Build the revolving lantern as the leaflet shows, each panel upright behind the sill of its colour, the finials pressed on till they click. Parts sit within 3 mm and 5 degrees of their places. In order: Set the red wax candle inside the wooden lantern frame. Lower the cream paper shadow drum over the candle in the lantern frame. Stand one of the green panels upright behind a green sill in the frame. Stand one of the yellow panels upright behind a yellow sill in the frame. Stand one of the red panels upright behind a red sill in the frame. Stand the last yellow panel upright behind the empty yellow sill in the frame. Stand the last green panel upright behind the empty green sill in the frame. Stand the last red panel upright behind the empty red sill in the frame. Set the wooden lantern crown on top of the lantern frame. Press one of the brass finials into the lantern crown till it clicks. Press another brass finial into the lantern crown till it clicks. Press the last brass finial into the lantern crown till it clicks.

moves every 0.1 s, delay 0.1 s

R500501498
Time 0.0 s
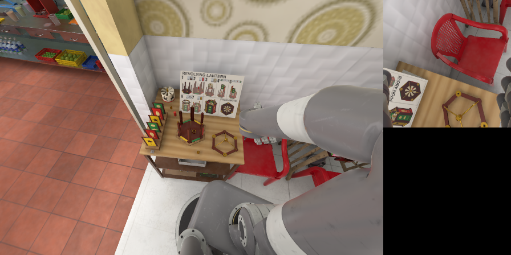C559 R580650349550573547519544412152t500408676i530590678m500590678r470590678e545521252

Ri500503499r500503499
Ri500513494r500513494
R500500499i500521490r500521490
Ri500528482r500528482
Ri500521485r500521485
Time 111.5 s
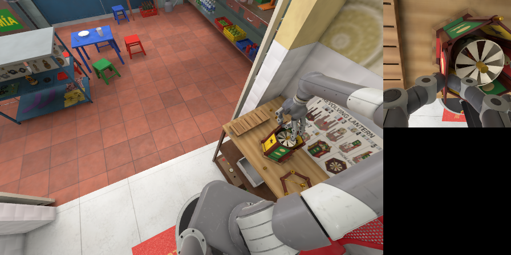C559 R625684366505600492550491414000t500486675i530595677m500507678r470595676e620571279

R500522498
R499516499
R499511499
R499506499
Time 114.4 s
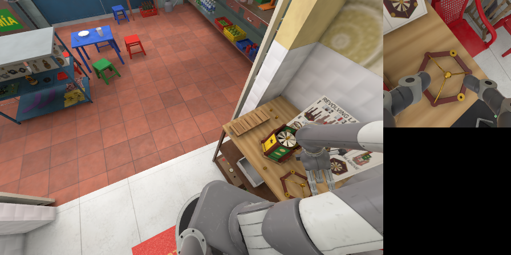C559 R645685298554580474477484404045t500465676i530624657m500533678r470620661e604545265

R502545485502507489500e534546537
R500542491502506490500e529547536
R499537496502504493500
R499528498501502496500
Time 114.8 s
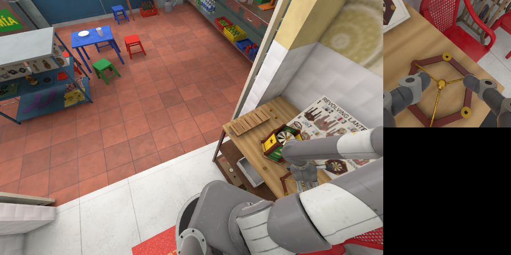C559 R646703292562573470465492407046t500465676i530624657m500533678r470620661e615562277

R499519499500501498500
R499510499
hold
hold
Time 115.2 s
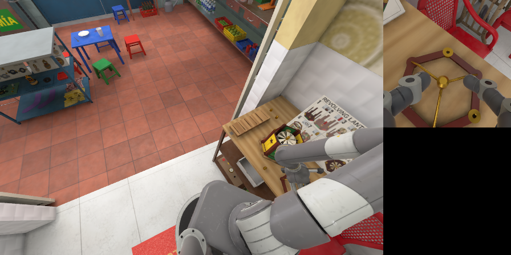C559 R646709292564571470463493407046t500465676i530624657m500533678r470620661e617567281

R500504500t500504500m500496500
R502508501m500495500
R502510501t500504500
R501511500t500504500m500495500e507516506
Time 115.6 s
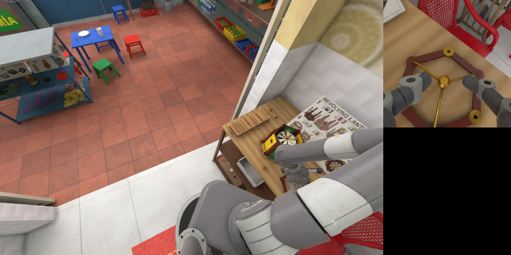C559 R647712292563571470463493407039t500467676i530624657m500530678r470620661e618569282

R500511499t500504500m500495500e507516506
R499509499t500504500m500495500e505513506
R499506500t500504500m500495500
Rt500504500m500495500
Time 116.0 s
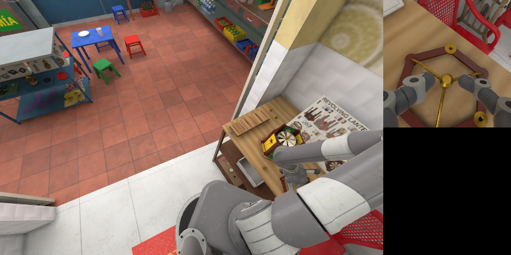C559 R647716292563571470463493407030t500472675i530624657m500525678r470620661e620573283

R500501499t500504500m500495500
Rt500504500m500495500
R499501499t500504500m500495500
Rt500504500m500495500
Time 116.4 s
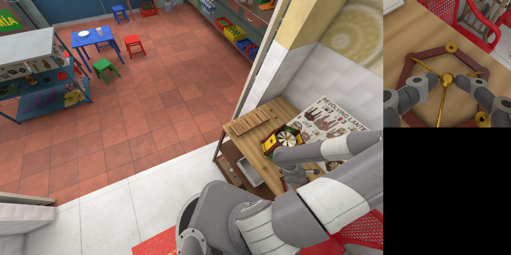C559 R647716292563571470463493407019t500476675i530624657m500519678r470620661e620574283

Rt500504500m500495500
R500500499t500499501m500494500
R500495499t500499500
R499488499501499500500t500503499m500495498r500505496
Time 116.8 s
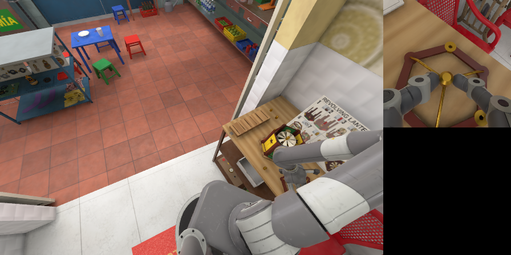C559 R647715292563571470463493407017t500476676i530624657m500516679r470620661e620572282

R499478499501497500500t500508497i500497502m500492496r500502498
R499469499500495501500t500509497i500494505m500492496r500499501e489474485
R498461501500492503500t500510497i500493506m500489495r500496503e484465477
R498456502501490503500t500510497i500496503m500487495r500496503e477459474
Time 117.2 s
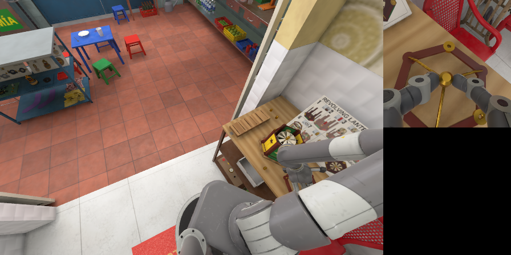C559 R647702293564573475471493405015t500478676i530616664m500516678r470618663e614559274

R498453505501489503500i500497502m500486494r500496503e471458473
R497453507500488503500t500510497i500497502m500484494r500494505e466460474
R496453511501487503500t500511496i500499501m500483493r500492505e462463476
R495455515501486503500i500500499m500482492e459467479
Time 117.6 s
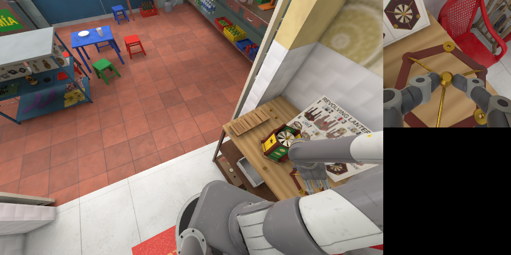C559 R646681297564576488490493401014t500479676i530609670m500516678r470612668e597539260

R494457519501485502500t500512496i500500499m500481492r500495503e459473484
R494460523501485501500i500499500r500493504e460479488
R493463528501484501500r500492505e466485493
R492467533501484501500
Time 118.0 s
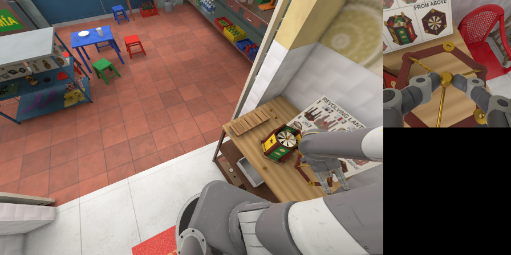C559 R643661310563578506516494402014t500479676i530603673m500516678r470602673e575527253

R491472536502484500500
R490478539502485499500
R489482541502485498500
R488487543502485498500
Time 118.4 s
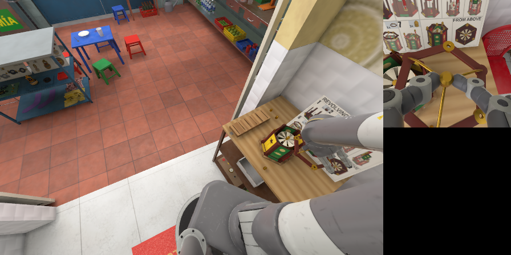C559 R638653326561576520536495407014t500479676i530602674m500516678r470600675e566524252

R488493544502486497500
R489501542502487497500e540514514
R491513536502489497500e551520517
R493524528502490497500
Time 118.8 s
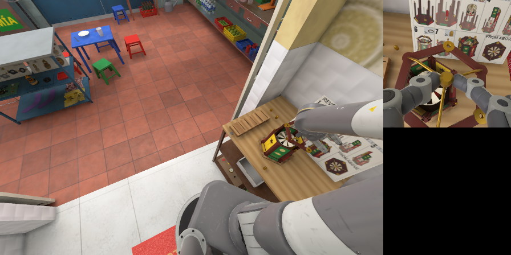C559 R634653345560574532553494415014t500479676i530602674m500516678r470600675e575527256

R495531517502492497500
R496533507501494497500
R497527501501496498500
R499519499
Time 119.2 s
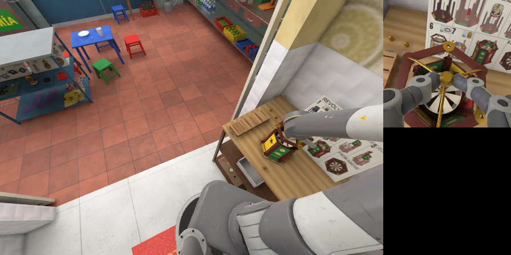C559 R632667350559571539561493421014t500479676i530602674m500516678r470600675e592536263

R499510498501499500500t500510497i500505497m500484494r500499500
Rt500506498m500489496
Ri500506496m500491497
Rt500505498r500499500
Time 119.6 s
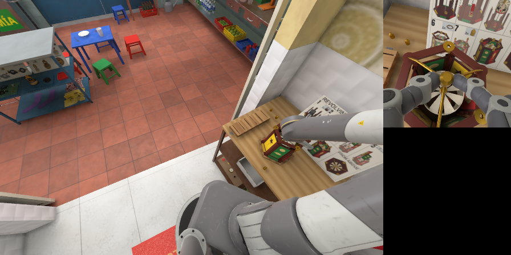C559 R632668350558571540562493421015t500479676i530606672m500517679r470598675e594538263

Rt500507497m500488495r500498501
R500501498499503500500t500509497m500486494r500497501e509508510
R500502497497505500500t500510497m500484494
R499504498t500511496m500483493
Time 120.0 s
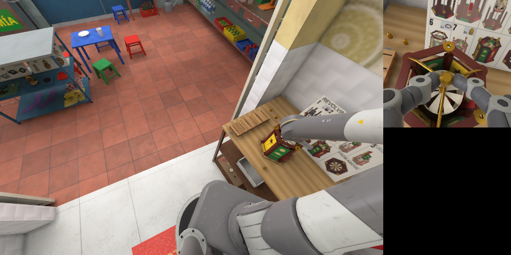C559 R633669350560572536558491419014t500479676i530604673m500516678r470595676e595538265

R499505498t500512496m500481492r500499500
R499505498i500503498
R499506498
R499506499
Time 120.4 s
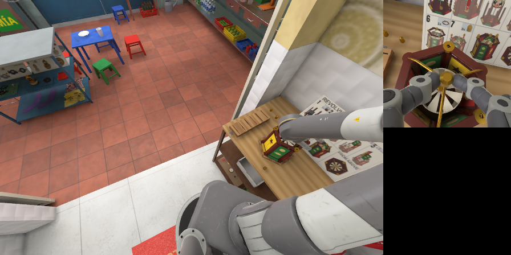C559 R632671350560572535558491419014t500479676i530604673m500516678r470594676e596540266

R499506499
R499505498
R499505498
R499506499
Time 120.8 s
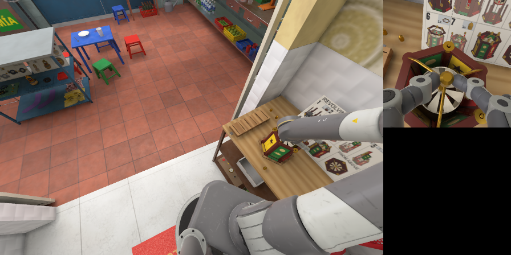C559 R632674350560572535558491419014t500479676i530604673m500516678r470594676e598541268

R499505499
R499503499
hold
hold
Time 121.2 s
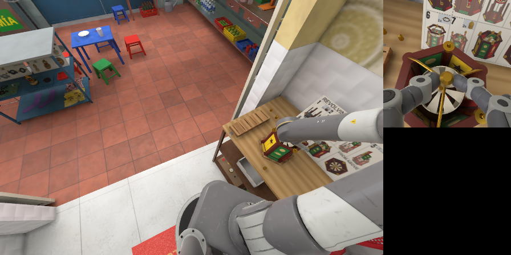C559 R633675350560572535558491419014t500479676i530604673m500516678r470594676e599542268

R499501499t500506498i500502499m500490497
R499500499t500499500i500501500m500499500
R499494499t500498500m500501500
R499487499t500497500i500499500m500503500
R499477498t500497500m500504500
R499470497499500502500t500492500i500507496m500510500r500509496e480485490
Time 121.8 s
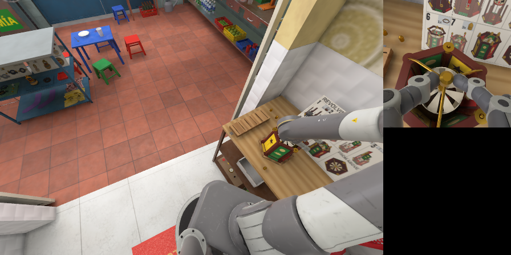C559 R632671350560572535558491419019t500476676i530602674m500519679r470594676e593538266

R497466495497500504500t500487500i500516489m500514499r500519490e474482487
R494466492497500505500t500490500i500516489r500520489e469482487
R489477488497500506500i500517487r500518488
R485491482496500506500i500513490r500513490
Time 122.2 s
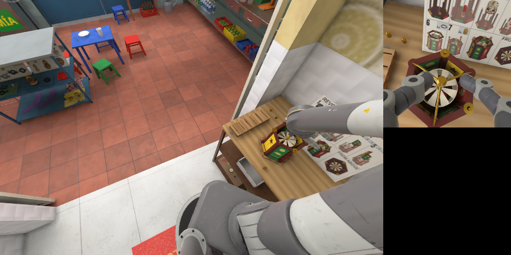C559 R630656346555577532558492419043t500465676i530612667m500532678r470614665e577528257

R482508477495499507500r500509492
R480521474495499509500i500508493r500506495
R480530473494500510500
R481534474493500510500
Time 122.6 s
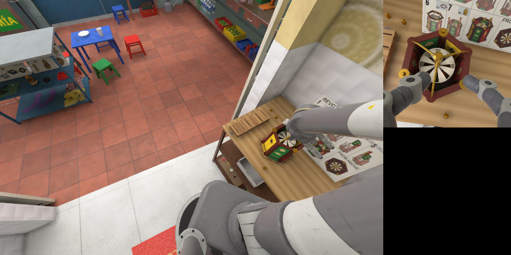C559 R623662337546585527560493420045t500465676i530623659m500533678r470624658e574526255

R481537476493500511500e543518507
R482539477493500511500i500501499e548522508
R483541478494499510500e548525512
R484542480495499508500e547528515
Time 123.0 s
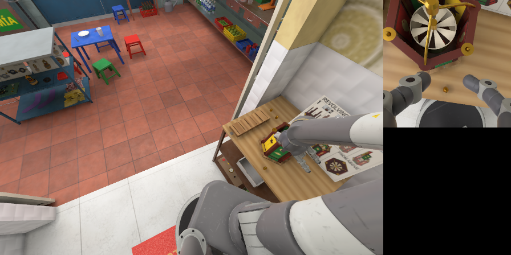C559 R614679327532593517561494421045t500465676i530624657m500533678r470624657e588532257

R486543482497500505500e545532519
R488544484498500503500e544536522
R489546487e546542523
R491546489e545547522
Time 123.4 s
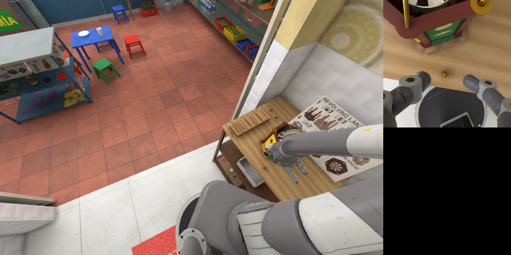C559 R609698319525596513562494422045t500465676i530625657m500533678r470624657e606546264

R494542492e539546520
R496536495e531542517
R497527497e521533514
R498518498
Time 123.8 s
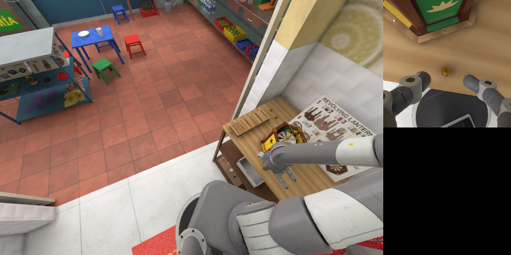C559 R606716317525596513562495422045t500465676i530625657m500533678r470624657e620563269

R499509498
hold
R499501499
hold
hold
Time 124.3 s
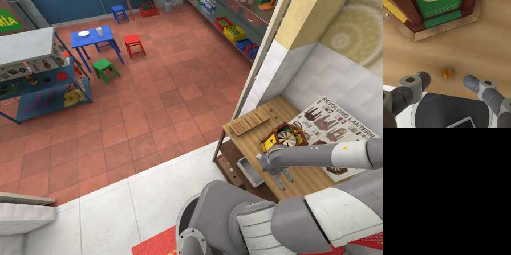C559 R607719317525596513562494422045t500465676i530625657m500533678r470624657e621566269

hold
R501504499t500505500m500495500
R502507499
R502510499t500505500
R501511499t500505500m500495500
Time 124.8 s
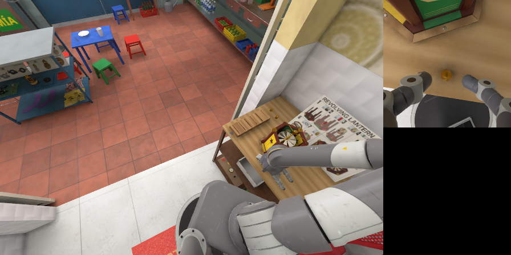C559 R607720317525596513562494422038t500468676i530625657m500529678r470624657e623568270

R500511499t500505500m500495500
R500509499t500505500
R499505499500500500500t500505500m500495500
R498503499t500505500m500495500
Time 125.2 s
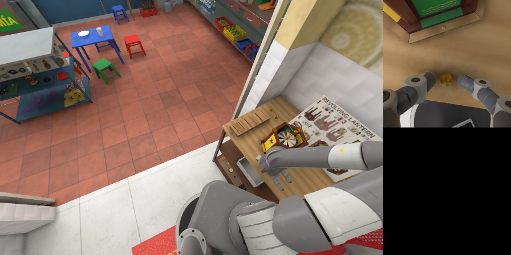C559 R608725317525596513562495422027t500474676i530625657m500524678r470624657e625572271

R499502499t500505500
Rt500505500m500495500
Rt500505500m500495500
Rt500505500
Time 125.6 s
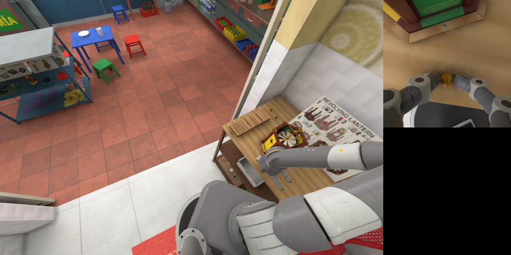C559 R608725317525596513562495422018t500478676i530625657m500519678r470624657e625572271

Rt500503499m500495498
Rt500511496i500494505m500483493r500496503
R499496498t500518491i500493506m500472486r500493506
R499489498t500521490i500493506m500469484r500493506e493490503
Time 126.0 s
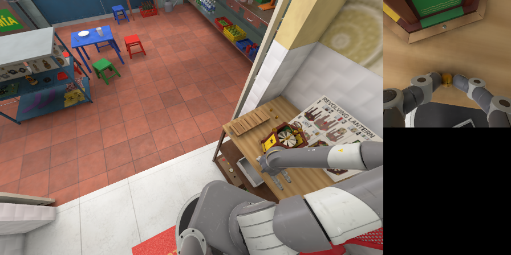C559 R608724317525596513562495422013t500481676i530621660m500517677r470621660e624571271

R499479499t500517493i500492506m500476489r500492506e488480500
R500471500500501500500t500510497i500492506m500484494r500492506e480470499
R503464501t500508497i500492506m500485495r500492506e471461497
R505459501500501500500t500511496i500492505m500482493r500492505e465457495
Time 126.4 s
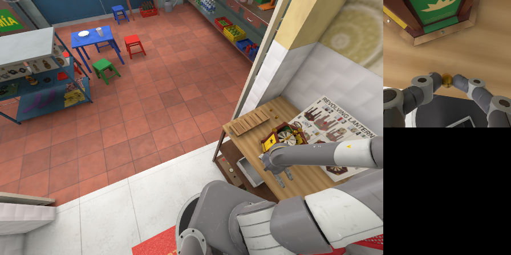C559 R608711318525596513562495421013t500481676i530612667m500517678r470612667e616557267

R509456503500501500500t500514494i500492505m500479491r500492505e461458493
R512456505500501500500t500516493i500492505m500476489r500493504e462463492
R516458507500501500500t500518492i500492505m500473487r500492504e468472490
R520460509500501500500t500520491i500493504m500470485e479482487
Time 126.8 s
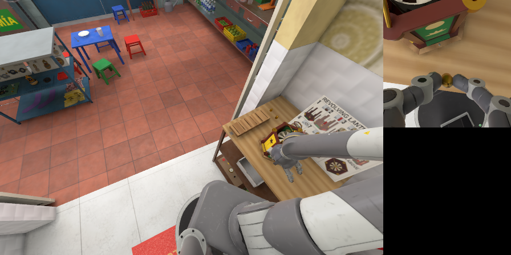C559 R614692320525596512560494420012t500481675i530603673m500517677r470603672e598539260

R525464512500501501500i500496502m500468484r500494503e493493486
R529468513500501501500t500520491r500494503e505501487
R530474512500501500500i500499500e513507491
R528480511500501500500
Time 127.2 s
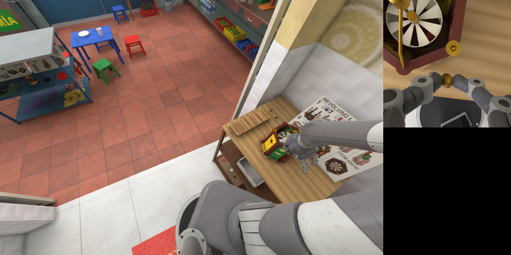C559 R626677326525596512559495419012t500481675i530599675m500517677r470596676e593535252

R522491510t500518492i500498501m500472486
R516501507t500513495i500496502m500480491r500497501
R508509503t500510497m500484494
R502512500t500509497i500497501m500485495r500499500
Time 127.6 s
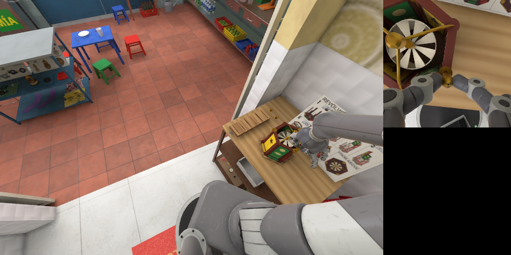C559 R634677330524596511558495419013t500481676i530595677m500517678r470593677e598538252

R499508499
hold
Rm500485494
Rr500501500
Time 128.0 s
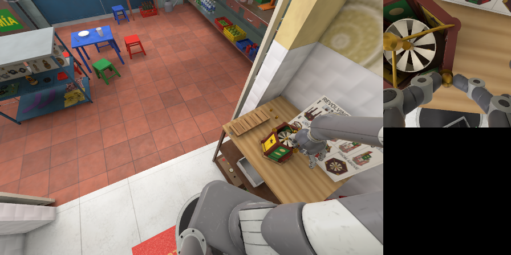C559 R634679330525596512558495419013t500481676i530594677m500517678r470593677e599539253

hold
R500502499
R500503499
R499504499
R499504499
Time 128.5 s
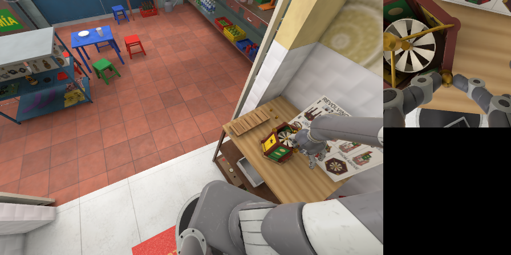C559 R634680330525596512558495419013t500481676i530594677m500517678r470594677e600539253

R499504499
R499505499
R499505499
R500504499
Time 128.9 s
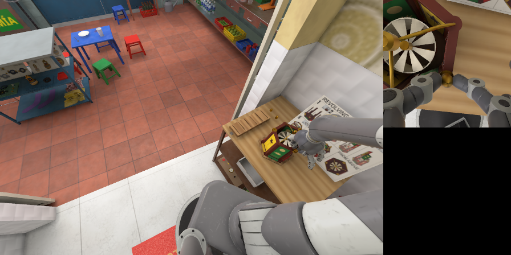C559 R634681330525596512558495419013t500481676i530594677m500517678r470594677e601540254

R500505499t500512496m500482493
R499507499t500514495m500479491
R499508498t500516493m500476489
R500509498t500517493m500473488
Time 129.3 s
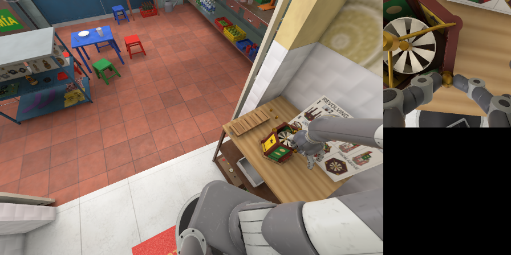C559 R634682330525596512558495419012t500481675i530594677m500517677r470594677e601540255

R500501499t500520491m500468485
hold
hold
hold
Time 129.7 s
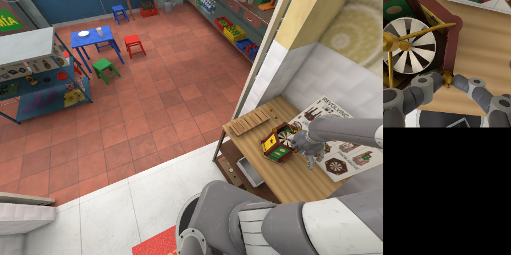C559 R634682330525596512558495419012t500482675i530594677m500517677r470594677e601540255

hold
hold
R499502498
R499503498
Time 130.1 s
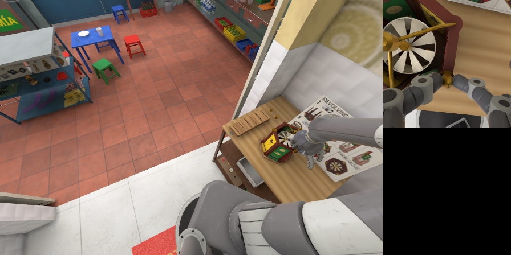C559 R634682330525596512558495419012t500482675i530594677m500517677r470594677e601540255

R500505498
R500506498
R499507498
R499509498
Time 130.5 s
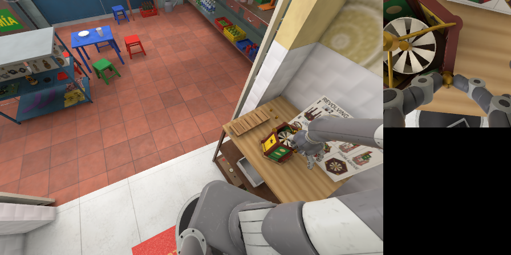C559 R634682330525596512558495419012t500482675i530594677m500517677r470594677e601540255

R500510498
R500511498
R500512498
R500514498
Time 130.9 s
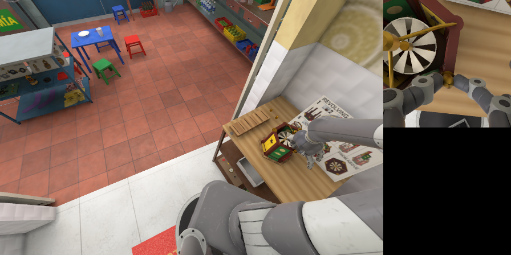C559 R634682331525596513558495419011t500483674i530594677m500518677r470594677e602541256

R500515497
R500502499500500500500
R500501499499500500500
hold
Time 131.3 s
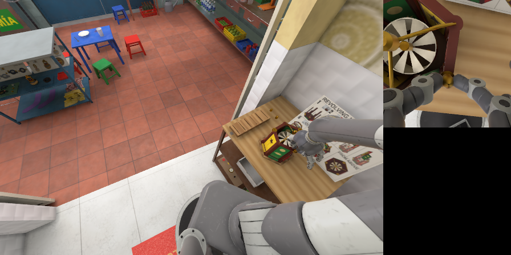C559 R634682330525596512558495419012t500482674i530594677m500517677r470594677e601540255

hold
hold
hold
R499502498499500500500t500514494m500477490
R499500498t500504499m500493498
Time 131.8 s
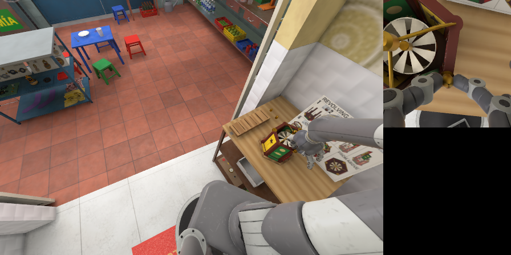C559 R634682330525596512558495419012t500482674i530594677m500517677r470594677e601540255

R499495498t500499500m500501500
R499489498t500498500m500502500
R500478499t500498499m500503500
R500470502500499500500t500496500i500502499m500505500r500502499
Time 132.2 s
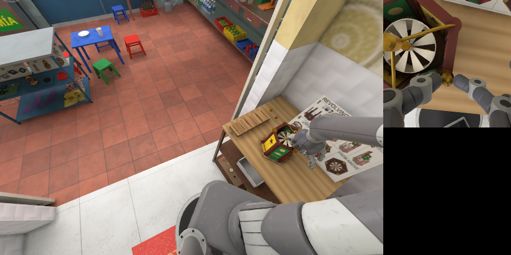C559 R634677330525596511558494419016t500480675i530594677m500519678r470594677e598538253

R500468510500498500500t500486500i500516492m500513500r500516491
R501471520500496500500t500487501i500517491m500512500r500517491
R502480532500495501500t500489501i500517490r500517490
R503490541500495501500i500514490r500516489
